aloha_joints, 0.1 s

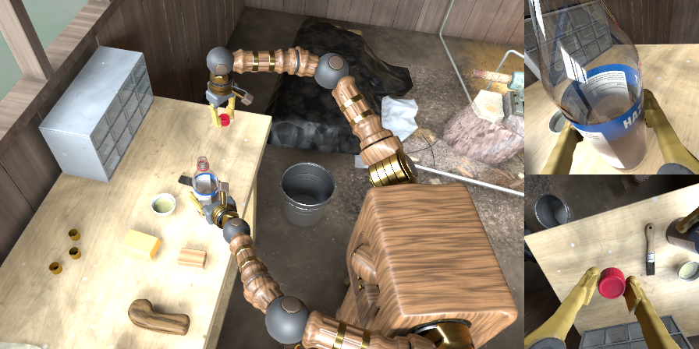R joints 139 59 45 73 111 95 -129, 477 -506 1094, 0 -1 -100, 71 70 0, 33. L joints 91 -17 67 59 6 11 99, 534 -323 975, 43 -85 -31, -89 -45 0, 72. Torso joints 378. Camera 429 425 2019, -5 -61 -79, -100 5 2
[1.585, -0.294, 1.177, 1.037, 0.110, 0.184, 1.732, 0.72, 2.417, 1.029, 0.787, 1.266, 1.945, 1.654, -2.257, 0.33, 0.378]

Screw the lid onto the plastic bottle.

[1.586, -0.294, 1.176, 1.037, 0.110, 0.184, 1.732, 0.70, 2.423, 0.915, 0.854, 1.227, 2.013, 1.721, -2.378, 0.00, 0.378]
